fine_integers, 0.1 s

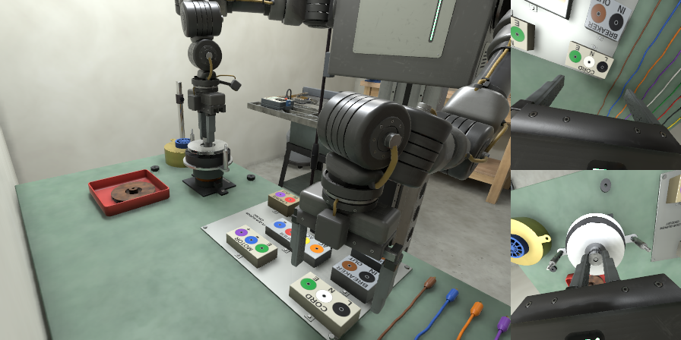R 451 -340 1006, 0 0 -100, 12 99 0, 23. L 641 153 959, 0 0 -100, 0 100 0, 110. Base. Camera 956 277 1253, -69 -60 -40, -67 74 3
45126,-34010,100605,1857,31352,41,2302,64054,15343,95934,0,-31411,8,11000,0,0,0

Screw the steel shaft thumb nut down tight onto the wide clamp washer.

45072,-34072,100589,2171,31334,41,2,64039,15327,95940,0,-31414,7,11000,-21,1,-3
